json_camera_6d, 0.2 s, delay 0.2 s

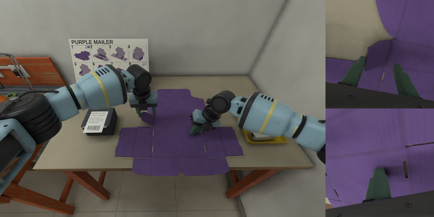R 137 108 642, -38 64 67, 92 26 28, 0. L -72 26 649, 6 66 75, 100 -4 -4, 55. Base. Head 0 47. Camera 557, 0 -68 -73
{"right": {"position": [0.137, 0.108, 0.642], "rotation": [-0.005, -0.727, 0.686, 0.925, 0.258, 0.280], "gripper": 0.000}, "left": {"position": [-0.072, 0.026, 0.649], "rotation": [0.000, -0.751, 0.660, 0.998, -0.039, -0.045], "gripper": 0.055}, "base": [0.000, 0.000, 0.000], "head": [0.000, 0.819]}

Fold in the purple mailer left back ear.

{"right": {"position": [0.136, 0.114, 0.648], "rotation": [-0.006, -0.725, 0.689, 0.925, 0.257, 0.278], "gripper": 0.000}, "left": {"position": [-0.037, 0.016, 0.638], "rotation": [-0.005, -0.798, 0.602, 0.997, -0.050, -0.058], "gripper": 0.035}, "base": [0.000, 0.000, 0.000], "head": [0.000, 0.819]}
